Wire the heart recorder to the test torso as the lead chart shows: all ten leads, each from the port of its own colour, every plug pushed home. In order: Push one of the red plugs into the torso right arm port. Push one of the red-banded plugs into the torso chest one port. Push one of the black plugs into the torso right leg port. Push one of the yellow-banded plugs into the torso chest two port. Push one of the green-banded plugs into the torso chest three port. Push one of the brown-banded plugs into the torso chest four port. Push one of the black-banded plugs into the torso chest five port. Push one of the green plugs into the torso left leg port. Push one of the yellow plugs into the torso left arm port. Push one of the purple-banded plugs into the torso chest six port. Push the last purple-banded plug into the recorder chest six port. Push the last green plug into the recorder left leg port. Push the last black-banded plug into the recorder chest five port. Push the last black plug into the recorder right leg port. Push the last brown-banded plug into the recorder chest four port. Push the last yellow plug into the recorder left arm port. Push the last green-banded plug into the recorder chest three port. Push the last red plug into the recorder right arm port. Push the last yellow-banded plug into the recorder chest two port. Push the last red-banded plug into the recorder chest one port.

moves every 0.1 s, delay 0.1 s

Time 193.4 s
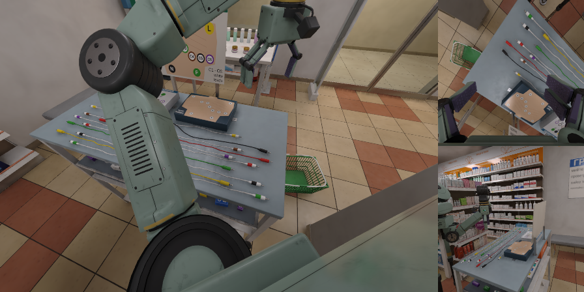C550 R533547348500600500407500464120e460528316

hold
B500501500
B502504498
B504508496
B506512494
B507516493
B509520491
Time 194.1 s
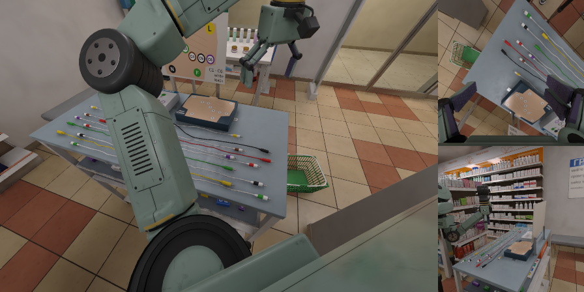C550 R533547348500600500407500464120e460528316

B510523490
B512526488
B513529487
B515532485
B516535484
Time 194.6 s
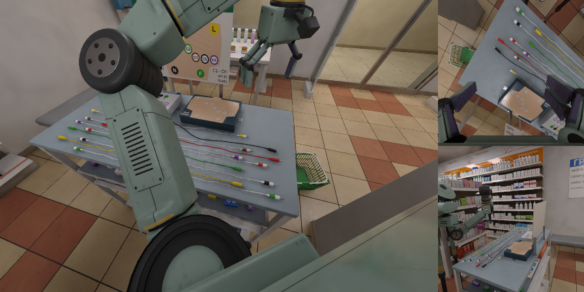C550 R533547348500600500407500464120e460528316

B517537483
B518539482
B519540482
B519541481
B520543480
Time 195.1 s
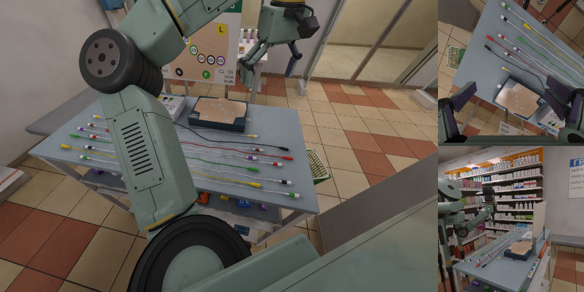C550 R533547348500600500407500464120e460528316

B520544480
B520543481
B520543480
B520543480
B519542481
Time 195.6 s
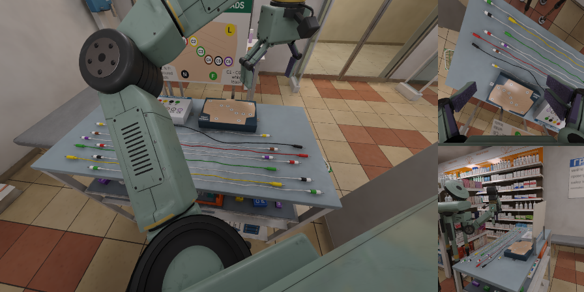C550 R533547348500600500407500464120e460528316

B519542481
B519540482
B518538482
B516535484
B515533485
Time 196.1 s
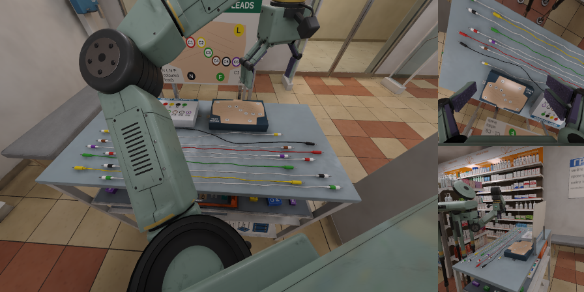C550 R533547348500600500407500464120e460528316

B514530486
B513527488
B511524489
B509521490
B507517492
